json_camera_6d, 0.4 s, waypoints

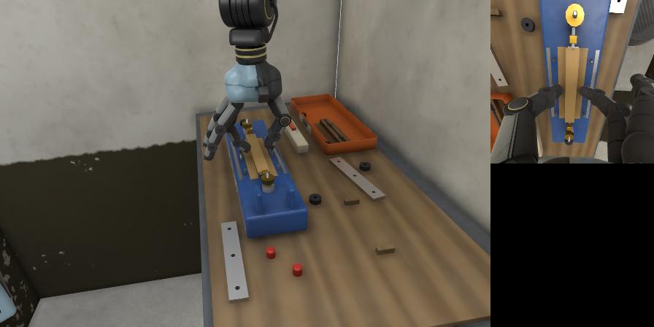R 24 -48 749, 7 86 51, -99 13 -8, 29, tips 0 -29 176, 30 106 171, 0 23 177, -30 106 170. Camera 455, -7 -86 -50
{"arm": {"position": [0.024, -0.048, 0.749], "rotation": [0.136, 0.499, -0.856, -0.988, 0.130, -0.081], "gripper": 0.029, "thumb": [0.000, -0.029, 0.176], "index": [0.030, 0.106, 0.171], "middle": [0.000, 0.023, 0.177], "ring": [-0.030, 0.106, 0.170]}}

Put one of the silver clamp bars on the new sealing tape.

{"arm": {"position": [0.024, -0.055, 0.745], "rotation": [0.137, 0.498, -0.856, -0.988, 0.129, -0.083], "gripper": 0.027, "thumb": [0.000, -0.027, 0.176], "index": [0.030, 0.123, 0.158], "middle": [0.000, 0.024, 0.178], "ring": [-0.030, 0.123, 0.158]}}
